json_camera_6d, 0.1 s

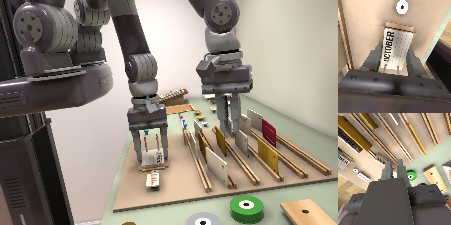R 130 27 561, 13 96 24, 90 -1 -43, 14. L -44 106 692, 11 97 23, -99 12 -4, 57. Base. Camera 292, -12 -96 -23
{"right": {"position": [0.130, 0.027, 0.561], "rotation": [0.414, -0.269, 0.869, 0.901, -0.013, -0.433], "gripper": 0.014}, "left": {"position": [-0.044, 0.106, 0.692], "rotation": [0.066, 0.228, -0.971, -0.992, 0.121, -0.039], "gripper": 0.057}, "base": [0.000, 0.000, 0.000]}

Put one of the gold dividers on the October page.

{"right": {"position": [0.130, 0.027, 0.561], "rotation": [0.414, -0.269, 0.869, 0.901, -0.013, -0.433], "gripper": 0.014}, "left": {"position": [-0.044, 0.103, 0.691], "rotation": [0.066, 0.228, -0.971, -0.992, 0.121, -0.039], "gripper": 0.057}, "base": [0.000, 0.000, 0.000]}
